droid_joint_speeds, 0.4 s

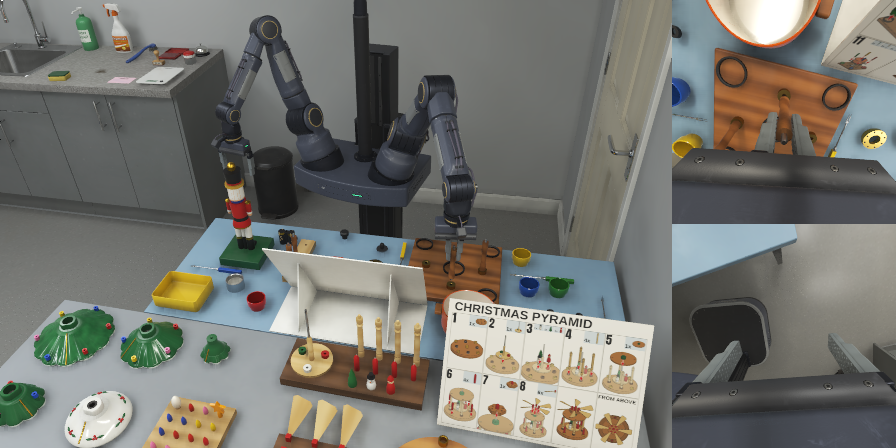R joints 10 1 -23 127 -24 42 -17, 272 -379 891, 0 0 -100, 0 -100 0, 110. L joints 19 33 -20 77 -6 60 168, 465 498 891, 0 0 -100, 34 -94 0, 17. Torso joints 477. Base. Camera 1705 822 1902, -71 -40 -58, -45 89 -6

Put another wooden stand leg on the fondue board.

[0.00, 0.00, 0.00, 0.00, 0.00, 0.00, 0.00, 0.00, 0.00, 0.00, -0.01, 0.00, 0.00, -0.02, 0.01, 1.00, 0.000, 0.000, 0.000, 0.000]
